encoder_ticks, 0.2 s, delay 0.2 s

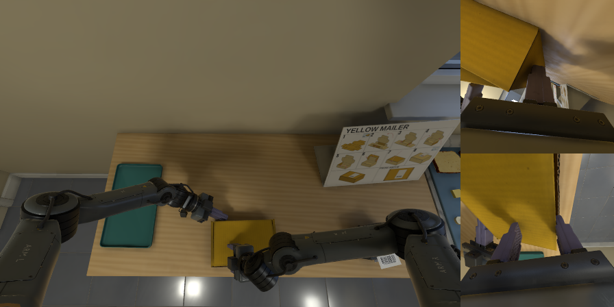R joints 39 33 -108 120 -29 -56 46, 157 -8 954, 9 34 -93, -99 -3 -11, 55. L joints 46 30 -109 72 -21 34 38, 290 26 888, -32 -81 -50, 94 -19 -29, 0. Torso joints 736. Base. Head 0 69. Camera 216 0 1763, 36 0 -93, 0 -100 0
2491,2422,819,3416,1719,1408,2567,55,2569,2386,809,2869,1806,2435,2478,0,736,0,0,2048,2049,2830

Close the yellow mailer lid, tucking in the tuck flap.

2477,2407,898,3335,1541,1580,2692,46,2570,2386,810,2870,1806,2435,2479,0,735,0,0,2048,2050,2830
